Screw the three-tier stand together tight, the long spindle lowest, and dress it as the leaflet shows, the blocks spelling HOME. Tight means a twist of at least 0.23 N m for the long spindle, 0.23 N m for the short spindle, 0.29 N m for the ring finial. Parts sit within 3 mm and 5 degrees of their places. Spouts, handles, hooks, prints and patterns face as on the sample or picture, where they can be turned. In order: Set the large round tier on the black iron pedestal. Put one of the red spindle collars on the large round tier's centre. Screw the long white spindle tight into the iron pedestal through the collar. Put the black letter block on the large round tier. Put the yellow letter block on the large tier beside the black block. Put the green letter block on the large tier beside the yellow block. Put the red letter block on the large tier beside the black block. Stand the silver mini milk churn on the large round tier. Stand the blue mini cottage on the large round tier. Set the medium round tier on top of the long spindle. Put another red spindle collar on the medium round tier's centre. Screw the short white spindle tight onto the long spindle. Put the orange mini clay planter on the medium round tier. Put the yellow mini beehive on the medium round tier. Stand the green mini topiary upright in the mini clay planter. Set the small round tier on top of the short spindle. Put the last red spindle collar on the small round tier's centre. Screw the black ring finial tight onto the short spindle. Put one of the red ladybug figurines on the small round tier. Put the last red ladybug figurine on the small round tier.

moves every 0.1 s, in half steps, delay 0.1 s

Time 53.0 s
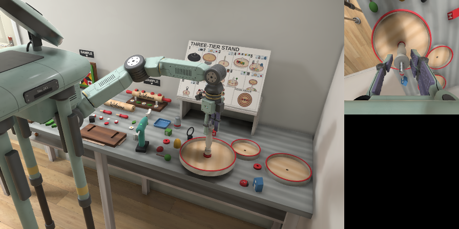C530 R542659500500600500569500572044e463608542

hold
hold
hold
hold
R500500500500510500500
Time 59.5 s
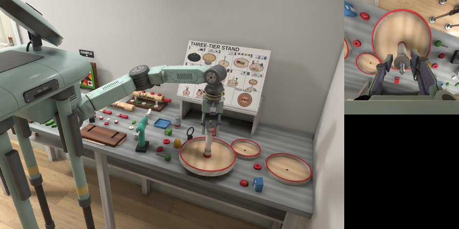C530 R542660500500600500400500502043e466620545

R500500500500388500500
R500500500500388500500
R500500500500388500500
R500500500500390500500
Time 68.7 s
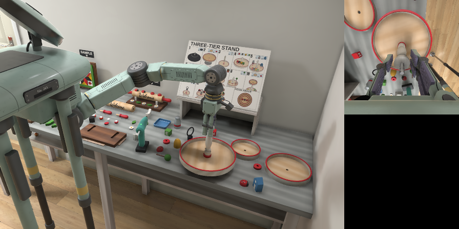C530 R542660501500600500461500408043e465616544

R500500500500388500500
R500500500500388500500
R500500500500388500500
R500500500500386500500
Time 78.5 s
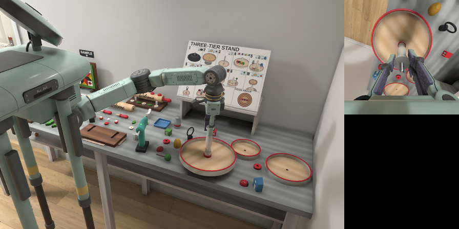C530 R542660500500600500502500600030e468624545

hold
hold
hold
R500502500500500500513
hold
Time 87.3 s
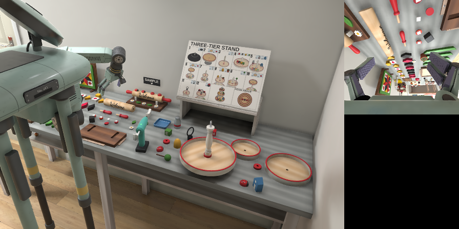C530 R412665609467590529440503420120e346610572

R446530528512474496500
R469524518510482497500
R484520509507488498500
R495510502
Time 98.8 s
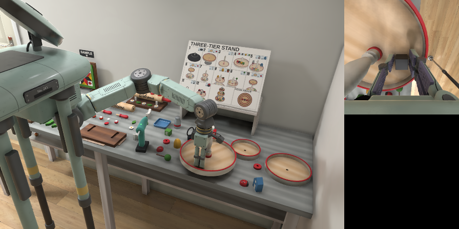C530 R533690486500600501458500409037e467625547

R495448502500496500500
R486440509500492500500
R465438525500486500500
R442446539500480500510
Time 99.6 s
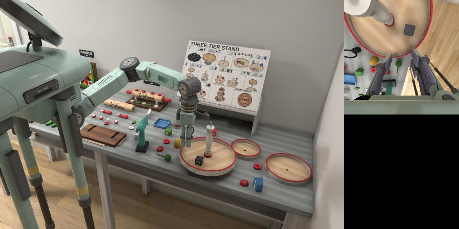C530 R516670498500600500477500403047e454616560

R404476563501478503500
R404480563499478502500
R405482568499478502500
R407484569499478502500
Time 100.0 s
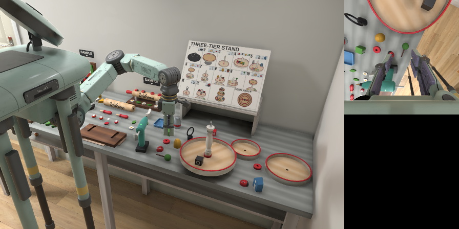C530 R496665511501600500493500400047e435612574

R408486571501478503500e391504548
R411490573501478503500
R414494578499478502500
R417496579499478502500
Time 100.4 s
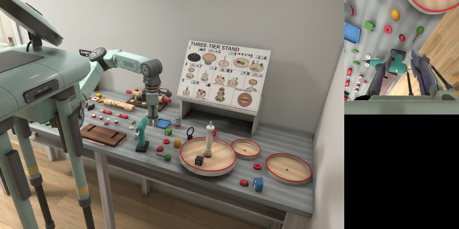C530 R478662526500600501509501400047e413612583

R418496584499480502500
R422498585499480502500e375514507
R425502589499480502500e379516498
R426506589499480502500
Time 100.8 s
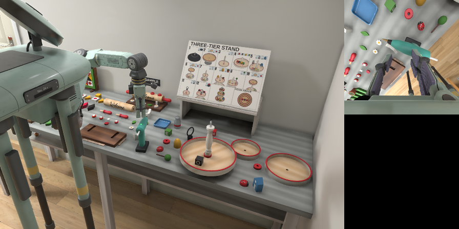C530 R462662543501600500523500403047e387616588

R429508594499480502500
R432510596500480500500
R434512597502480501500e403518473
R436514597502480501500e412508466
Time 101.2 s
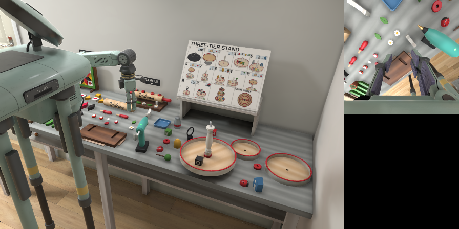C530 R447663562501600499537499407047e364622586

R437514596499480502500e418488457
R439514596499478502500e432490460
R439514596502478501500
R438516598502480501500
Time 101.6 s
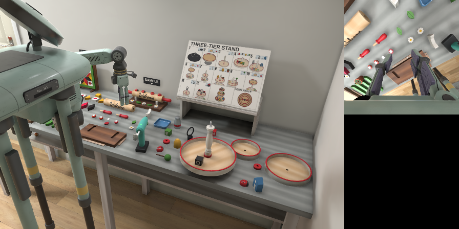C530 R436666580500600498548498413047e347622578

R436516597500480500500
R439514594502478501500
R439516596502478501500e476496480
R439518594502478501500e484482481
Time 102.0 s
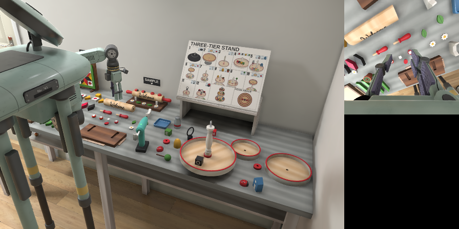C530 R423669600501600498561498421047e339626574

R438516598502478501500e488488487
R439516596502478501500
R439518596502478501500
R441520595502476501500
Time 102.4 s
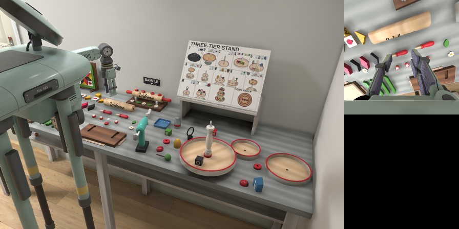C530 R409673622501600498574498433047e336625571

R441518595504476501500
R441520595504476501500
R441522595504478501500
R443524596502476501500
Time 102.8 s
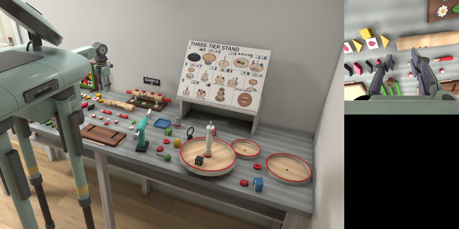C530 R396677642500600499585499447047e338627573

R444526594502476501500
R445530590504476501500
R452532580504478501500
R464532565502482501500
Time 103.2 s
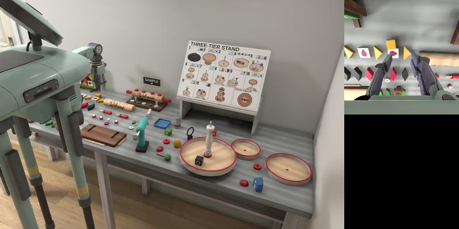C530 R384683661500600499592500462047e345631579

R479530543502486501500
R491526524502490501500
R501516509
hold
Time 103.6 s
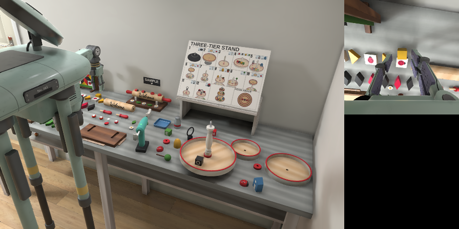C530 R379689669500600499596500471047e351635583

R502500501502500501500
hold
hold
hold
R504512500
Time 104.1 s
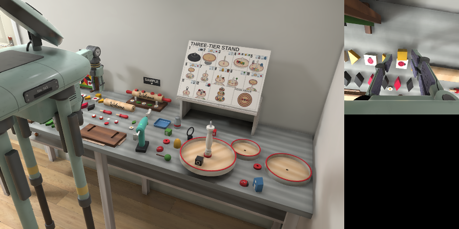C530 R380689669500600500596500471047e351635583

R504526500500502500500
R504544501
R500552500
R500546500
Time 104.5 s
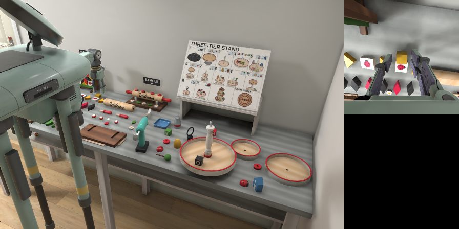C530 R380695669500600500595500470047e351637583

R500532500
R500514500
hold
R500500500
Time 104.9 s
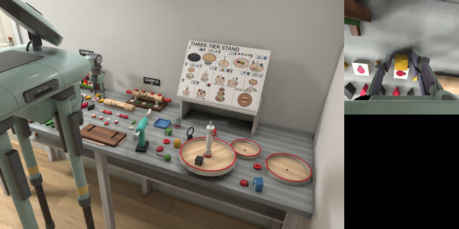C530 R380701669500600500595500470047e350641584

R500500500500500500479
hold
R500500500
hold
hold
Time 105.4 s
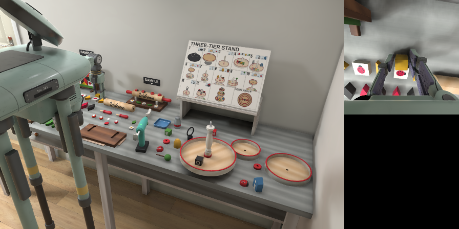C530 R380701669500600500595500470034e350641584

hold
hold
R500500500500500500496
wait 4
R501484503
R503466503500502500500
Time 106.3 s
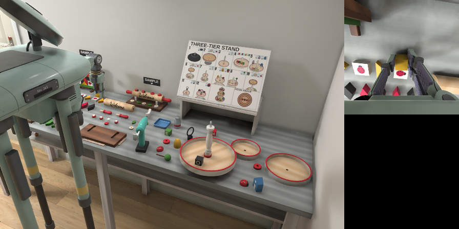C530 R380701669500600500595500470029e350641584

R506442502500508500500
R510426495500516500500
R527416480500526500500
R542418463498534499500
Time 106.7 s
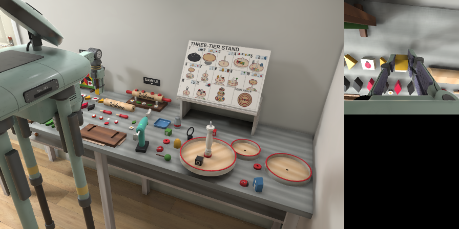C530 R381690669500600500594500465029e351636584

R555424448498536499500
R560434440498536499500
R565440433500536500500
R566442431498536499500
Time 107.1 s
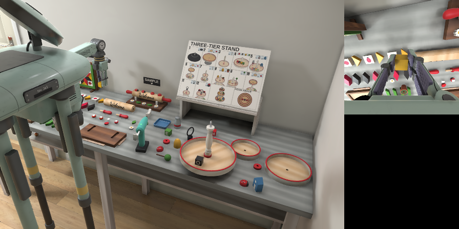C530 R392674659500600501582500443029e349627581

R571444429498536499500
R571450429498536499500
R574454426498536499500
R569460428497536501500
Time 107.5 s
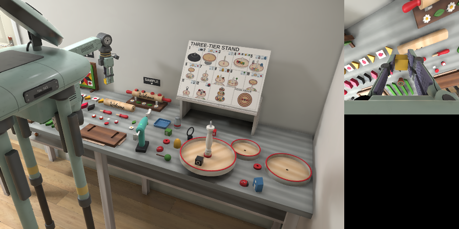C530 R406663645500600501564501424029e347621578

R561472438498532499500
R550484449498526499500
R532496467498518499500
R518504481498512499500
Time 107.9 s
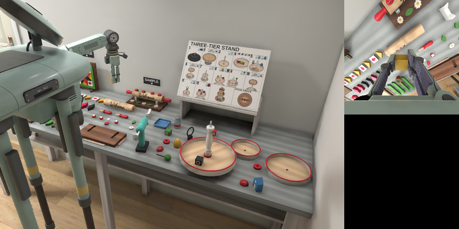C530 R418657632500600501546501411029e349617577

R507506494498506499500
hold
hold
hold
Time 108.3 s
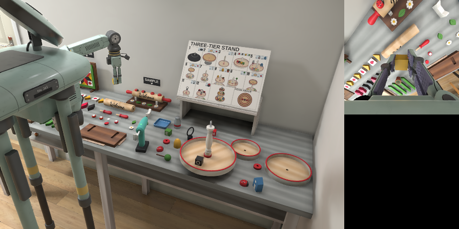C530 R420657629500600500541500409029e350618578

B500499500
B498497500
B496493500
B494489500
B492485500
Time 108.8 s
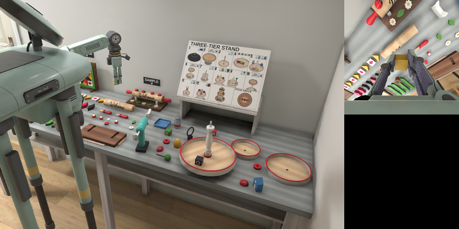C530 R421657628500600499541500409029e350618577

B490481500
B489478500
B487475500
B485471500
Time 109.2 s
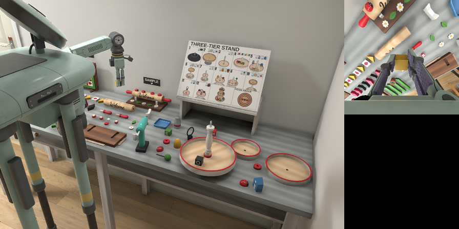C530 R427657621500600500541500409029e355618570

B483468500
B482465500
B480463500
R500500500 B479460500
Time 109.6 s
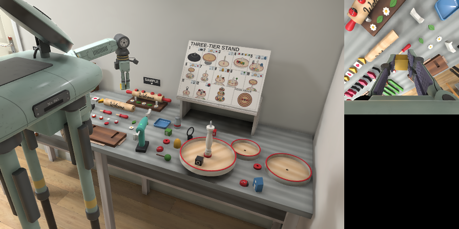C530 R436657609500600500541500409029e364618559

B478458500
B478457500
B477456501
B476455501
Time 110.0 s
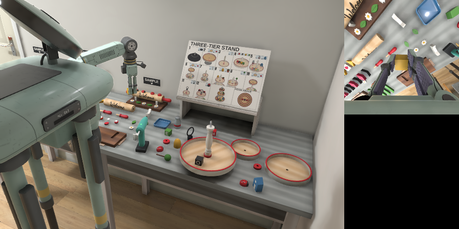C530 R448657593500600500541500409029e376618543

R500500500 B475453500
B475453500
B475452500
B476453500
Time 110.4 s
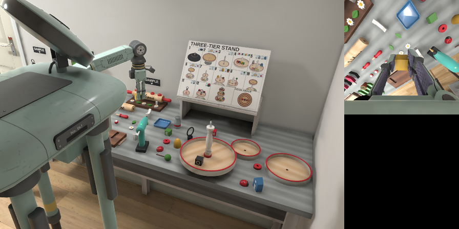C530 R461657576500600500541500409029e389618526

B475452500
B475453500
B476455500
B478458500
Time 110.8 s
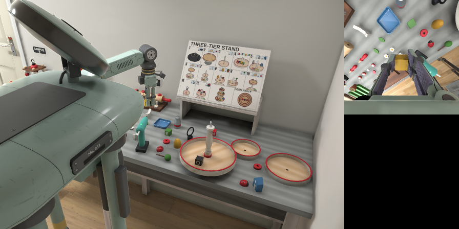C530 R475657558500600500541500409029e402618509

B478458500
B479460500
B480462500
B482465500
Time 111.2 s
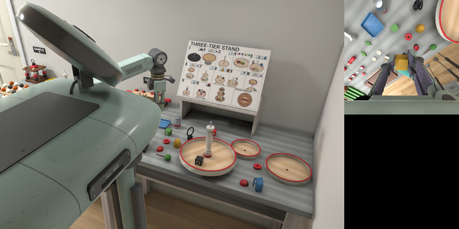C530 R486657543500600500541500409029e414618494

B483467500
B485471500
B486474500
B488478500
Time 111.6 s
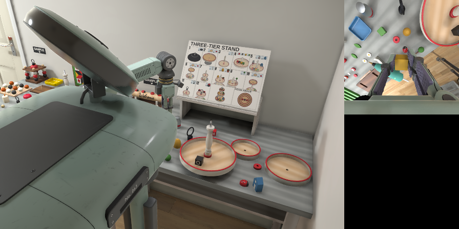C530 R495657532500600500541500409029e423618481

B490481500
B492484500
B494488500
B496492500
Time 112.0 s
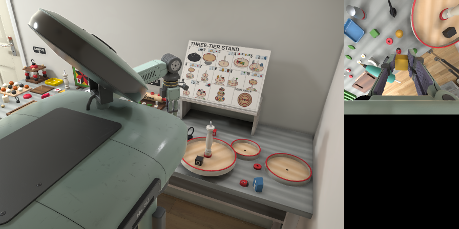C530 R500657526500600500541500409029e429618474

B498496500
hold
hold
R501500498
R502502484500506500500
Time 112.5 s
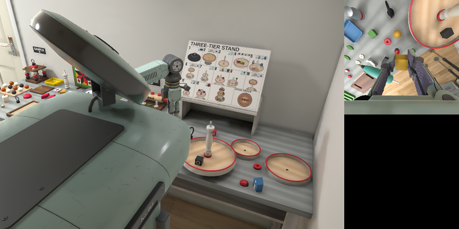C530 R501657524500600500541500409029e431618472

R506506464500512500500
R510510435500520500500
R516516410500530500500
R522522395500536500500
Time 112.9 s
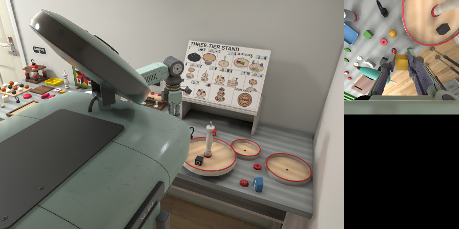C530 R502659517500600500533500406029e428618470

R529526389498538499500
R538532392497538501500
R549536403497538501500
R565540422498538499500
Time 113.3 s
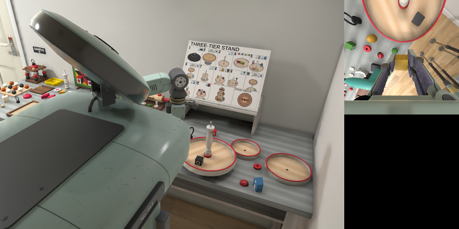C530 R508664495499600501508501400029e423620468

R578540444498538499500
R593542470498538499500
R601544488498538499500
R594542500500534500500
